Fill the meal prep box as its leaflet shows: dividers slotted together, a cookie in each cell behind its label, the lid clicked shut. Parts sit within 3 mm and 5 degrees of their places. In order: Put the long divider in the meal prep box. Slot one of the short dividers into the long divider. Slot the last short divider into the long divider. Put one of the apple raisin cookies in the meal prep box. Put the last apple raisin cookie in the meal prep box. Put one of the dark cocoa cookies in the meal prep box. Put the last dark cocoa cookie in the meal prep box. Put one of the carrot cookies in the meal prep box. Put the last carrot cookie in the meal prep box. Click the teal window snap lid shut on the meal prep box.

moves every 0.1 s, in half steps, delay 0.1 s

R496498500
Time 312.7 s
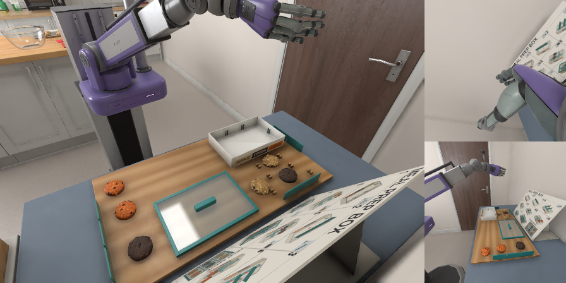C539 R549514377599497514515529405093t515490622i521603619m504605623r487605619l472601598e477521411

hold
Ri501500500r500493502l500498501
R498498499i502500500m501500500r500464501l501481507
Rm502500500r501442485l504457503
Rm502500500r503438464l509439482
Ri501500500r504460461l509451468
Rr503483471
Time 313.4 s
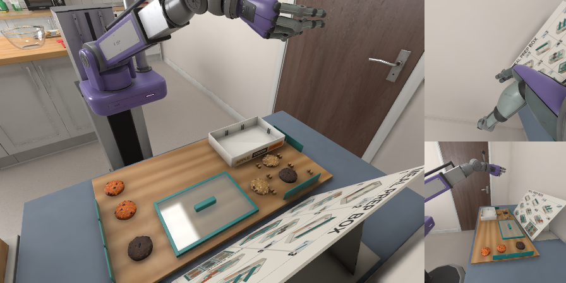C539 R549514377599497514515529405093t515490622i523603619m506605623r488548608l475559602e477521411

Rr501496487l503492483
Rl502498494
R482506491502502505500t500504500i500497501m500496500r500500497l501499497
R461522479504506515500t500507500i500494502m500493500
R440538468506510523500t500510500i500491503m500490500l501500499
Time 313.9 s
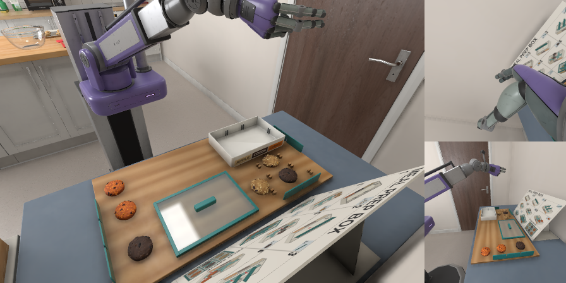C539 R548514376599498514514530405093t515491622i524603619m506604623r491532579l481532572e476521411

R426548460509514531500t500511500i500492502m500489500
R418554453510514534500t500511500i500491502m500489500
R418556453509514536500t500512500i500491501m500489500
R418556453509514536500t500510500i500490501m500489500
R419556452510516538500t500507500i500489500m500489500
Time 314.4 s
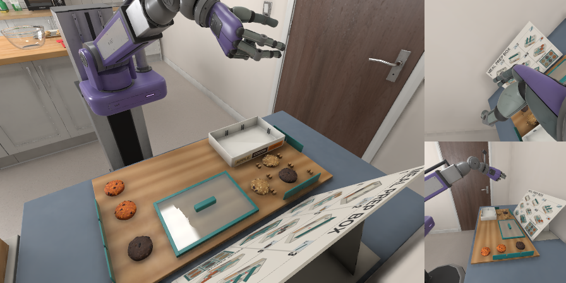C539 R530528366597523504495538407067t515507622i524589623m506588623r491532578l482532571e465520407

R419556452510516538500t500506500i500489500m500488500
R419556452510516538500t500505500i500489500m500488500
R419556452511514537500t500505500i500489500m500489500
R421556452511514537500t500506500i500489500m500489500
R421558452508514537500t500507500i500489500m500494500
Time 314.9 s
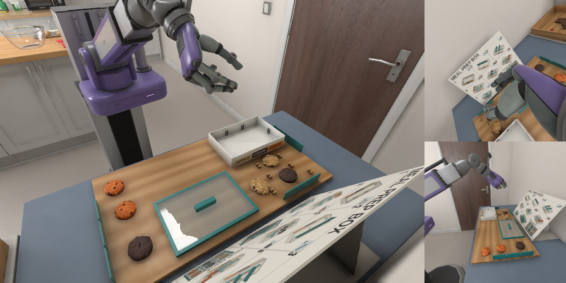C539 R509543354585552496471541413039t515517622i524573623m506570623r491532578l482532571e458520399

R420560450508516537500t500508500i500494500m500495500
R422558451510516538500t500509500i500496500m500497500
R422558451510516538500t500510500
R422558451510516538500t500506500
R422560451511516537500t500501500i500499500
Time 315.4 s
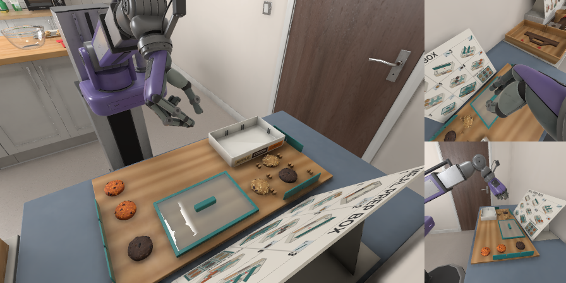C539 R488559341564576492448535422018t515529622i524562623m506562623r491532578l482532571e455523388

R422560451511514537500t500505498i499497499m500497499r500499499l501500499
R423560449510514538500t500502500i500499500m501500500r500499500l501500500
R423560449508516537500i500501500m500501500
R423560449508516537500
R422562451510514538500
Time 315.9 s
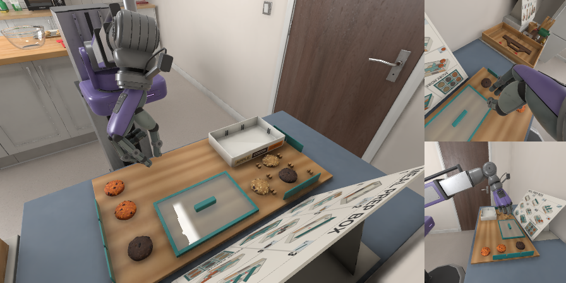C539 R468575329536593493429522433012t515534622i524561623m506561623r491531578l482532570e454531374

R423562449510514538500
R428562451508514533500
R433562456506512529500
R441564462505508522500
R449564468504506515500
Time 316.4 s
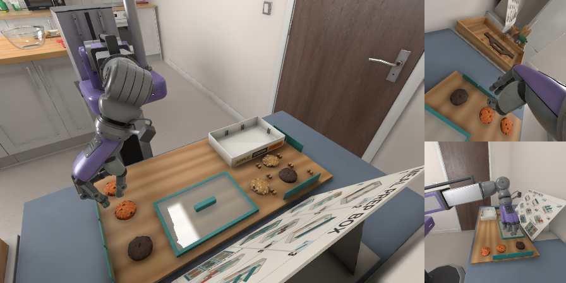C539 R448592317507600498418505443014t515533622i524562623m506562623r491531578l482532570e453545359

R459560475
R469552482500502504500
R478536489499500502500
R491516496
R498502499
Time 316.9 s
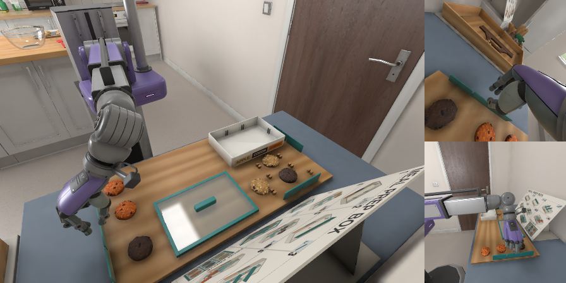C539 R438606311500600500416500446014t515533622i524562623m506562623r491531578l482532570e449557352

hold
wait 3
R497496501
hold
hold
R499500502
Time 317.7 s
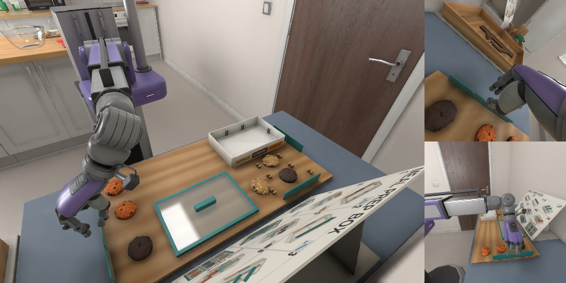C539 R437606311500600500416500446014t515533622i524562623m506562623r491531578l482532570e448558352

R502510505
R504520506500498500500
R504528506
R503530504
R501530503
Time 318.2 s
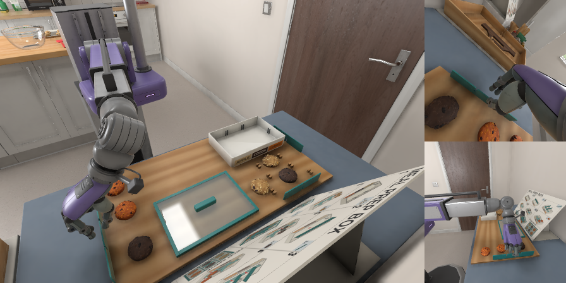C539 R438611312500600500417500445014t515533622i524562623m506562623r491531578l482532570e449561353

R499526502
R499516502
hold
hold
Rt500504500i500496499m500496500
Rt500506500i500495499m500495500
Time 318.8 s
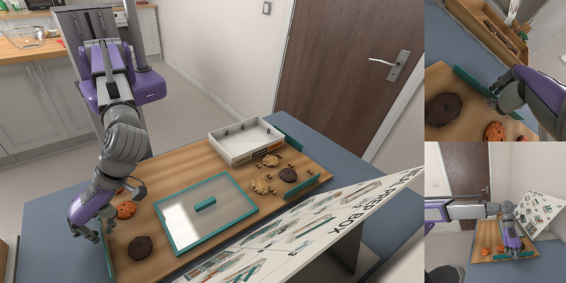C539 R439615312500600500417500445014t515533622i524562623m506562623r491531578l482532570e449566353

Rm500495500
Rt500505500i500499500m500495500
Rt500505500i500498500m500495500
Rt500505500i500496499m500495500
Rt500500499m500500499
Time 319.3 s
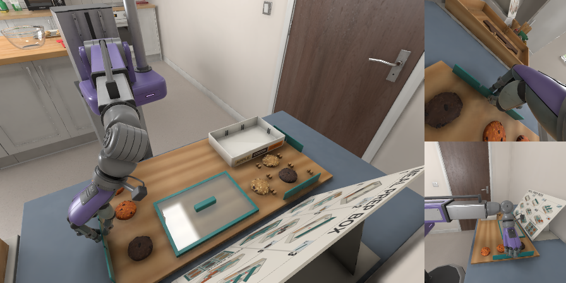C539 R439615312500600500417500445001t515540623i524557622m506555624r491531578l482532570e449565353

Rt500503499i500499500m500498499
Rt500509497i499499500m500496498r500500498l501500499
Rt501510497r500499496l501499497
Ri499498500m500495498l502499496
R497494501t501509496i500497499m499493497r500499496l502499496
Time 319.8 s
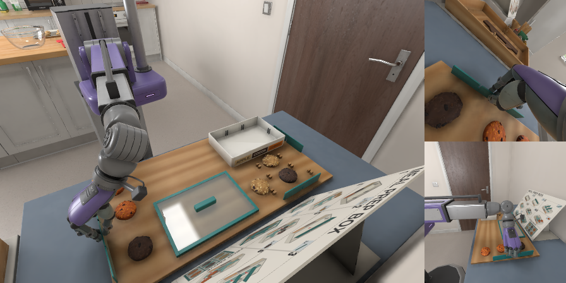C539 R439615312500600500417500445000t515541623i523556621m507555624r492531576l482531569e449565353

R497468501t502514494i499494498m499491496r500499496l502499496
R499436502t502516493i499492498m499490496r500499496l501499496
R507410508500496500500m499491496r500499496l501499496
R518402518500490500500r500499496l501500497
R543432543500480500500i498494498r500499496l501500497
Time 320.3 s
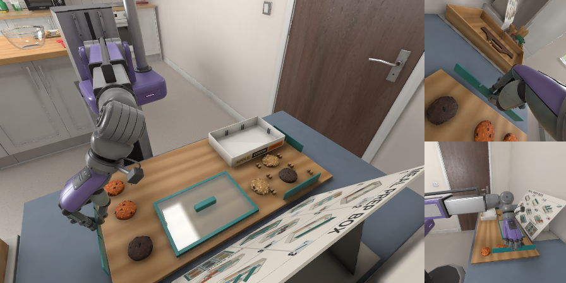C539 R440602313500600500418500443000t516541623i524555621m506554623r492529571l484530562e449556354

R567470568500468500500r500499496
R581494580500460500500
R584500583500460500500r500500496l500501499
R584502583501460498500
R582502582501460498500
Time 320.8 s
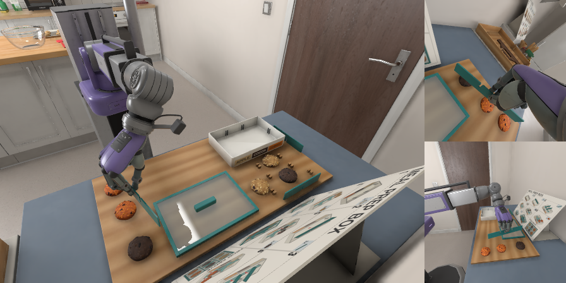C539 R458596330499600500438499422000t515541623i523555621m505554623r492528567l484530558e458549372

R581502580501460498500t501516493r500500497l500501499
R583502581501460498500
R584502583501460498500
R582500582501460498500
R583500581501460498500
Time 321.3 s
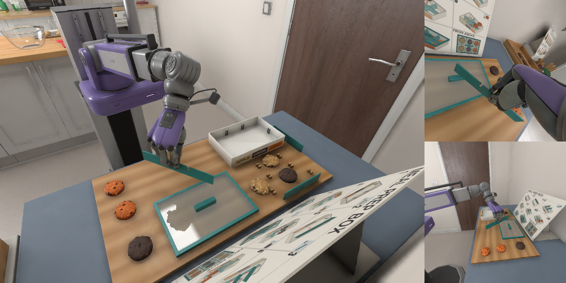C539 R479596351500600499469499405000t515541623i523555621m505554623r492528565l483531557e467550395

R583502581503458499500
R583502581501460498500
R581502580501460498500
R585502582501460498500
R583500581503460499500
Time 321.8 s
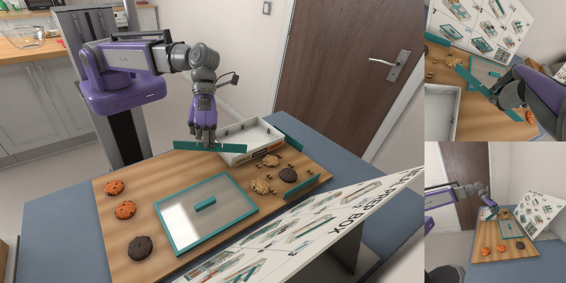C539 R501597371499600499504499400000t515541623i523555621m505554623r492528565l483531557e476551412

R583500581503460499500
R581500580501460498500
R582502578501460498500
R578504574501462498500
R562512559501468498500
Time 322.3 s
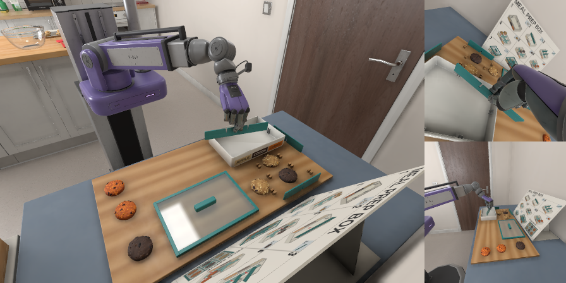C539 R523597392499600499538500407000t515541623i523555621m505554623r492528565l483531557e486551426

R542520543501478498500
R519518520503490499500
hold
hold
R498498499501500498500
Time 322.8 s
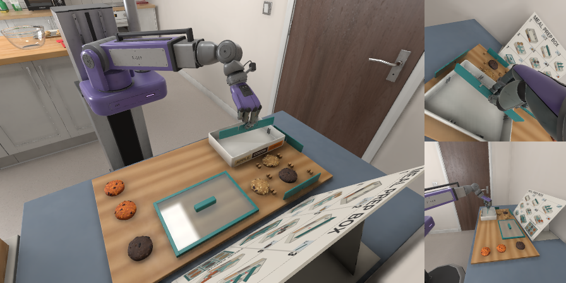C539 R531601399499600500550500413000t515541623i523555621m505554623r492528565l483531557e491554432

hold
R498500499501496498500
R497504501501488498500
R496506503501486498500
R495508502500488500500
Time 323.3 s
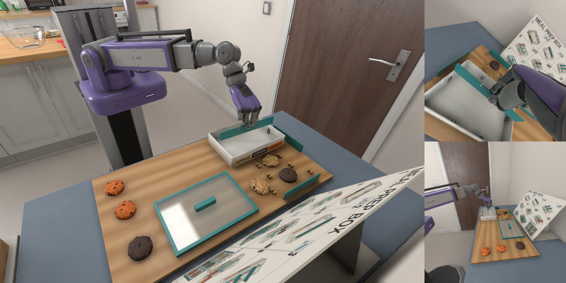C539 R531602399500600500554500416000t515541623i523555621m505554623r492528565l483531557e490554431

R496508500
hold
hold
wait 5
R498500499
R498504499
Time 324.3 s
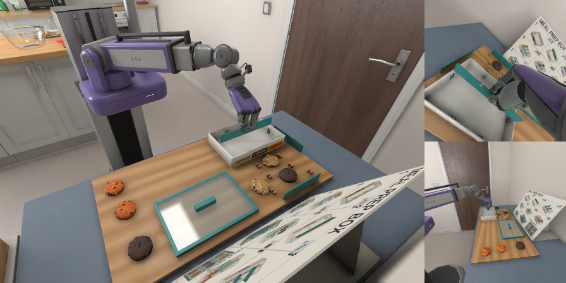C539 R531603399500600500557500418000t515541623i523555621m505554623r492528565l483531557e489556431

R498506499500498500500t500516493r500501498
R497506501
R496504500
hold
R496504498
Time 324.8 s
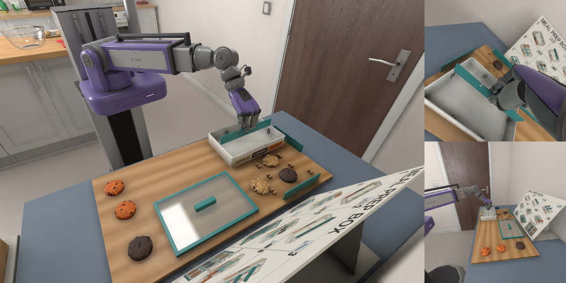C539 R531605400500600500558500418000t515541622i523555621m505554623r492529564l483531556e489557430

R498506499
R498506499497500501500
R500506500496500503500
R499506502
R497504501
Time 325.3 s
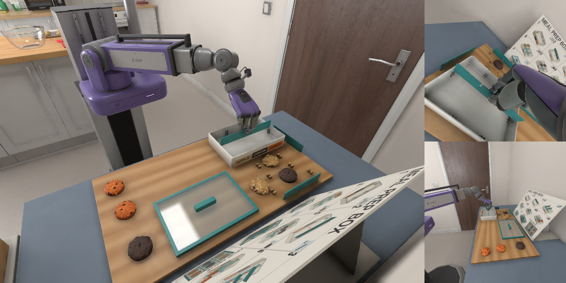C539 R531606399499600499558500419000t515541622i523555621m505554623r492529564l483531556e489558431

R498504499
R499504497
R497502501
R496500503
R498502499
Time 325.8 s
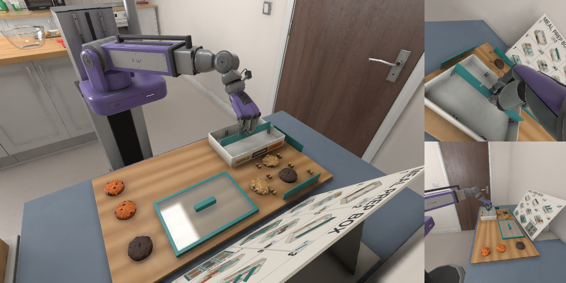C539 R531608399499600499558500418000t515541622i523555621m505554623r492529564l483531556e489559431

R500502496
R498502499
R496504503
R496508503
R498512499
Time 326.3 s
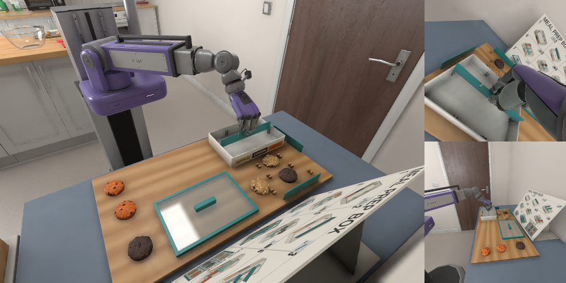C539 R531608400499600499558500418000t514541622i523555621m505554623r492529564l483531556e489560431

hold
hold
hold
R498504499502502501500
R498496499
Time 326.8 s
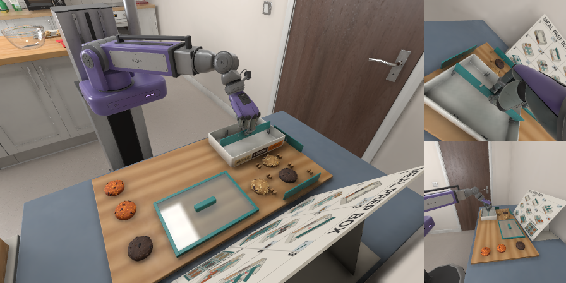C539 R531608400499600498558499419000t514541622i523554621m505553623r492529564l483531556e489560431

R498492499
R498490499
hold
R496500498
R496504498
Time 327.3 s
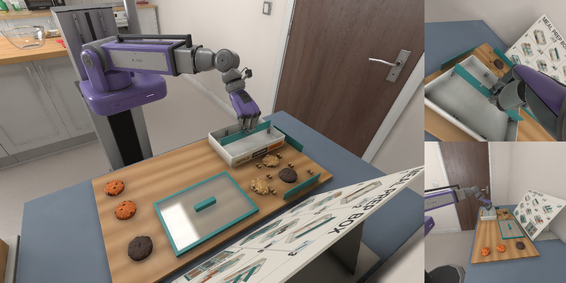C539 R531607400499600499557500418000t514541622i523555621m505553623r492529564l483531556e489559431

R498506499
R498504499
R498502499
R497502501
R496504503
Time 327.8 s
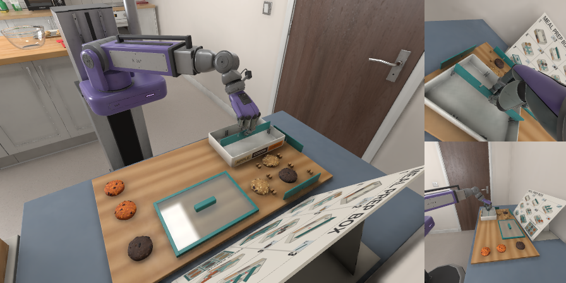C539 R531608399499600499557500418000t514541622i523554621m505553623r492529564l483531556e489559431

R497504501
R499506497
R499508497
R498510499
hold
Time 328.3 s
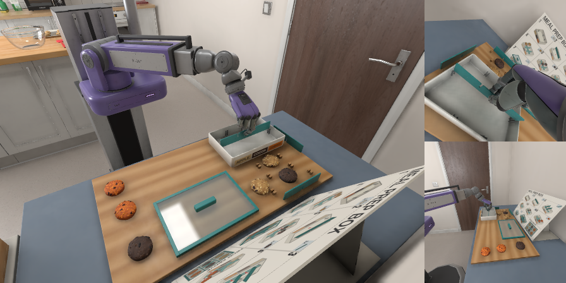C539 R531608400499600499557500418000t514541622i523554621m505553623r492529564l483531556e489560431

R498510499
hold
hold
R498502499500502500500
R498496499
R498492499
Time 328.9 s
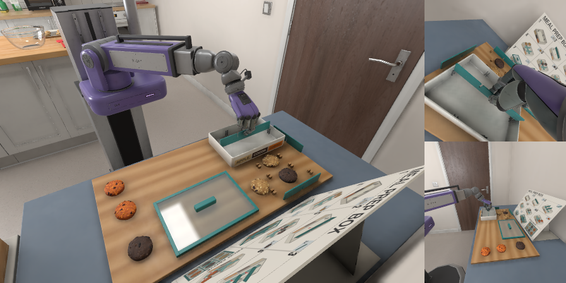C539 R530608400499600499557500418000t514541622i523554621m505553623r492529564l483531556e489560431

R498490499
hold
R498498499
R498504499
R498506499
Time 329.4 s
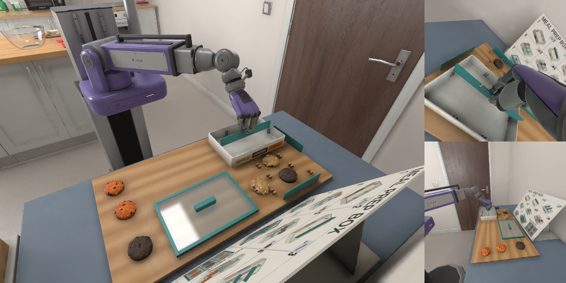C539 R531607400499600499557500418000t514541623i523554621m505553623r492529564l483531556e489559431

R498506499
hold
R497500501
R496500503
R497500501
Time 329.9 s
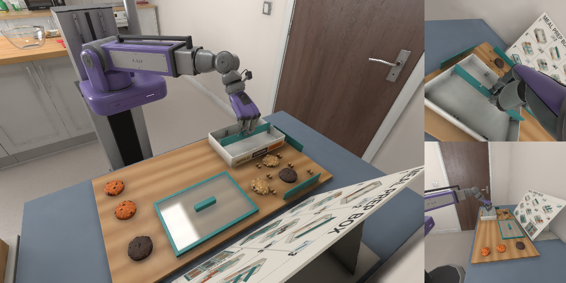C539 R531608400499600499557500418000t514541623i523554621m505553623r492529564l483531556e489560431

R499502497
R499504497
R498504499
R497502501
hold
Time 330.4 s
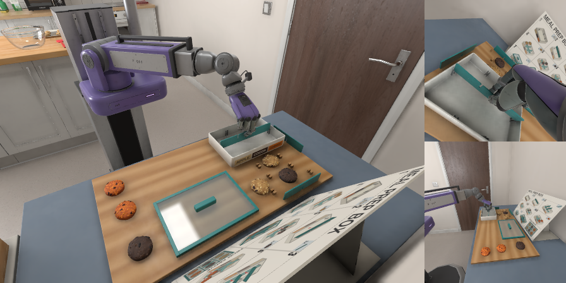C539 R531609400499600499557500418000t514541623i523554621m505553623r492529564l483531556e489561431

hold
hold
R496510500
R496522500
R498524499
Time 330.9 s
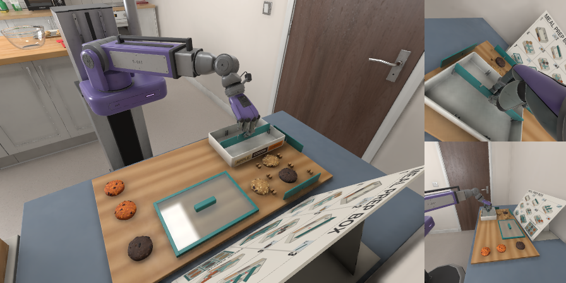C539 R530611400499600499557500418000t514541623i523554621m505553623r492529564l483531556e489561431

R498516499
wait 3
Rt501508497i500497499m500496498
Rt500501500i500501500m500501500r500500499
Rt500499500r500500499
Rr499500500
Rt500499500i500501500m500501500r499500500
Rt500499500r500500499
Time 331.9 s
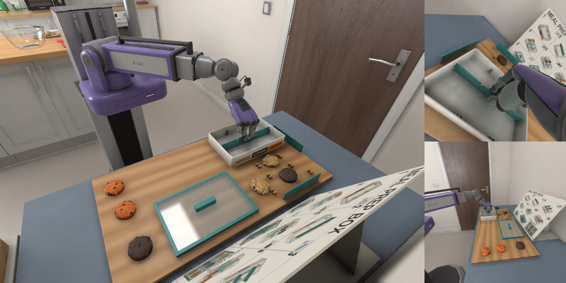C539 R530614400499600499557500418002t514539623i523556622m505555624r492529564l483531556e489564431

Rt500495499i500505501m500505499r500500501l500500501
Rt500494499i500508501m500507499r500500505l499501504
Ri500506501m501505499r499501510l500500506
Ri500502500m501502500l500500509
Ri500499500r499502508l500501507
Rt501500500l500501506
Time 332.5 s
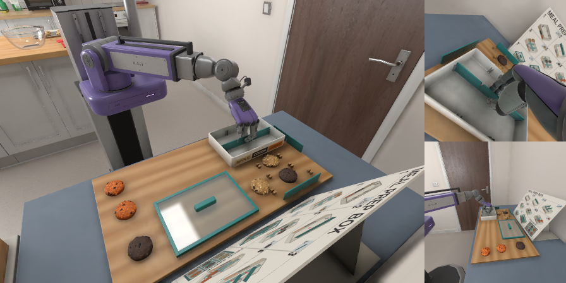C539 R530614400499600499557500418014t514533622i523563623m506562623r492529572l482531563e489565431

Rl500500505
Rr500501502l500500504
Rl500500502
R498496499i501499500l500501502
R498476499
R497456501
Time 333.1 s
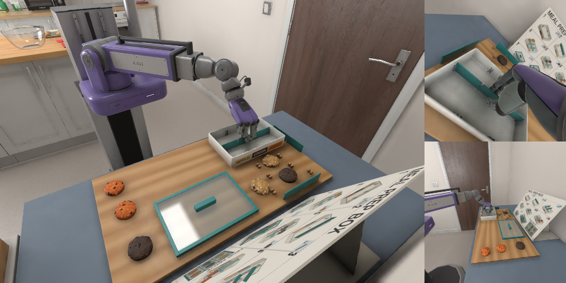C539 R530614400499600499557500418014t515533622i523562623m506562623r491532578l482532570e489564431

R497446501
R498454499
R498470499
R498488499
hold
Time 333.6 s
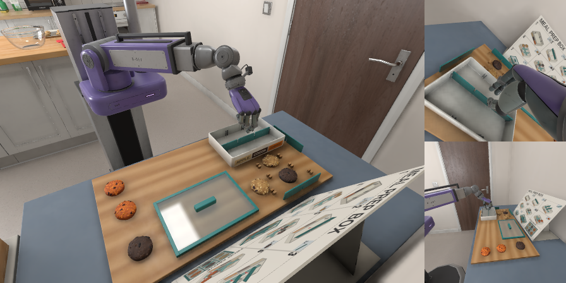C539 R530604400499600499557500418013t515533622i524561623m506562623r491532579l482532570e489556431

hold
B499503500
B497511500
B495522500
B492533500
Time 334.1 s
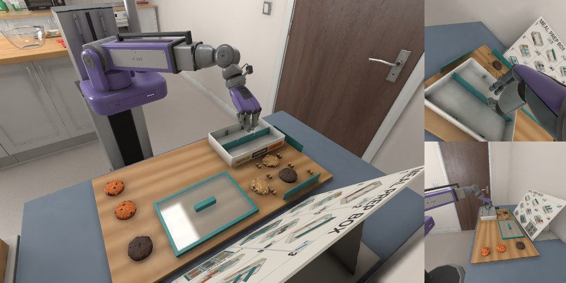C539 R531604401499600499557500418013t515533622i524561623m506562623r491532579l482532570e491556433

B489543500
B487551500
B486556500
B485559500
B486558500
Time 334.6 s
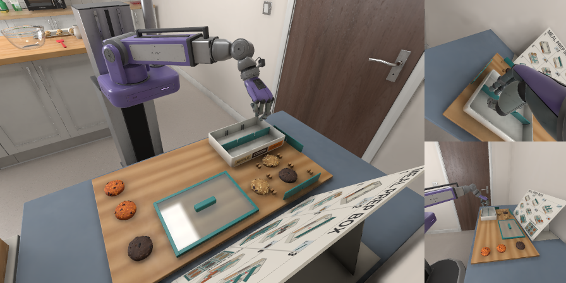C539 R546604419499600499557500418013t515533622i524561623m506562623r491532579l482532570e505556451

B486555500
B488549500
B490541500
B492532500
B495520500
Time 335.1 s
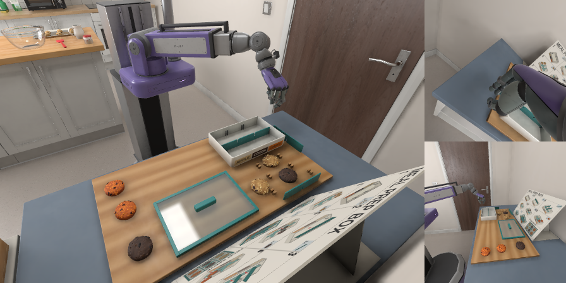C539 R564604441499600499557500418013t515533622i524561623m506562623r491532579l482532570e523556473

hold
hold
hold
hold
hold
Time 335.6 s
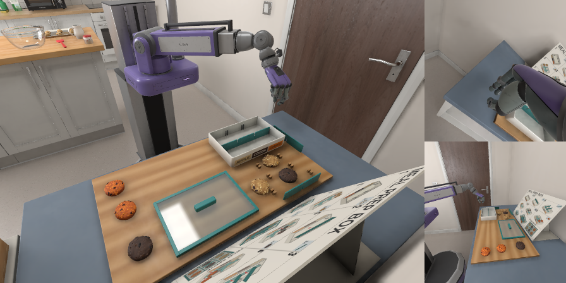C539 R567603445499600499557500418013t515533622i524561623m506562623r491532579l482532570e526556477

hold
hold
R500498482500516500500
R502500463500534500500
R504500446500550500500
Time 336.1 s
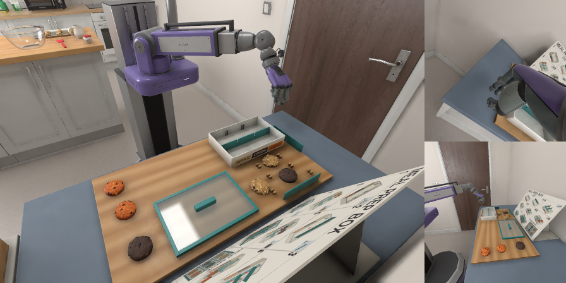C539 R567604443499600499551500414013t515533622i524561623m506562623r491532579l482532570e527556476

R506500438500558500500
R506500434498562499500
R506500434498564499500
R506500434498564499500
R505500431500564500500
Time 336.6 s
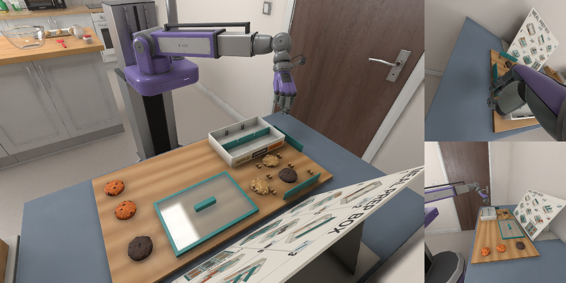C539 R569604427499600500501500400013t515533622i524561623m506562623r491532579l482532570e541556467

R505500431500564500500
R505500431500564500500
R506500434500564500500
R506500434500562500500
R507498432497562501500
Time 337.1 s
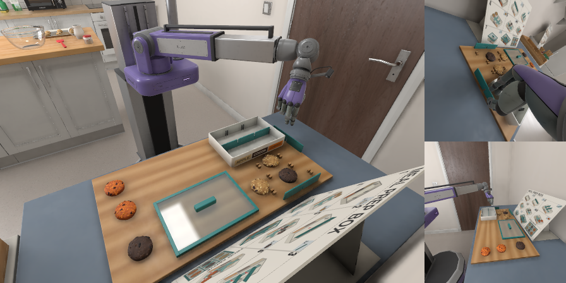C539 R571605410500600501447501415013t515533622i524561623m506562623r491532579l482532570e558556449

R507500436497560501500
R503510448500548500500
R501520465500534500500
R499516484500518500500
hold
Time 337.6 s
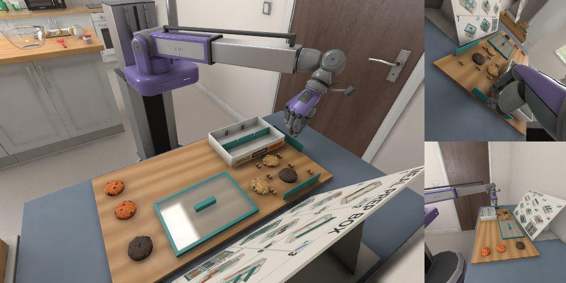C539 R572608397500600500417500444013t515533622i524561623m506562623r491532579l482532570e572558430

hold
hold
hold
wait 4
R497512496
R498526495
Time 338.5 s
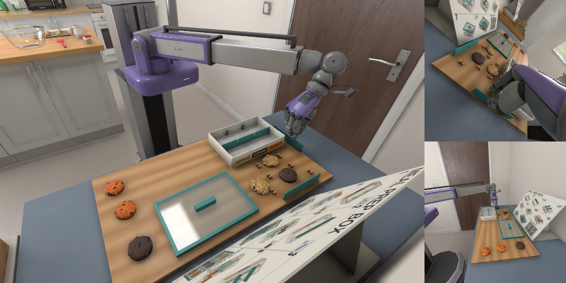C539 R572608397500600500416500445013t515533622i524561623m506562623r491532579l482532570e572559429

R498534495501498498500
R498530499
R497520501
hold
hold
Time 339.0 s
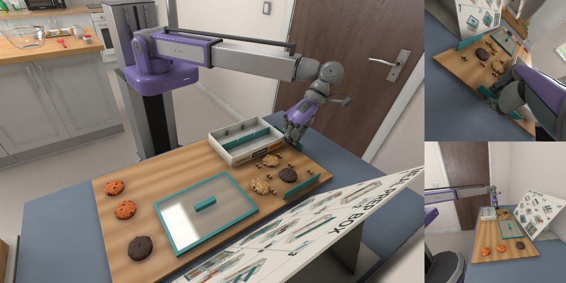C539 R572615396500600500417500444013t515533622i524561623m506562623r491532579l482532570e572565428

Rt500502500i500498499m500498500
Rt500505500i500495499m500495500
Ri500497499m500495500
Rt500504500i499500500m500495500
Rt500504500i500501500m500495500
